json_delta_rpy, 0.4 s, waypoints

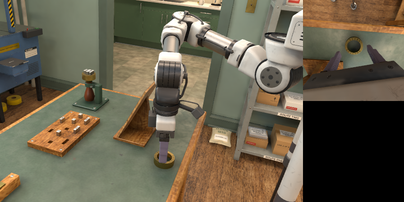R 448 281 47, -2 -2 -100, -51 86 -1, 80. Base. Camera 169 831 497, 46 -77 -44, -83 -55 8

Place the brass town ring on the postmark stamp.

{"arm": {"position": {"x": -8.1, "y": -1.9, "z": -28.3}, "rotation": {"roll": 0.4, "pitch": 0.3, "yaw": 25.9}}, "base": {"forward": -0.1, "left": 0.1, "turn_left": 0.0}}
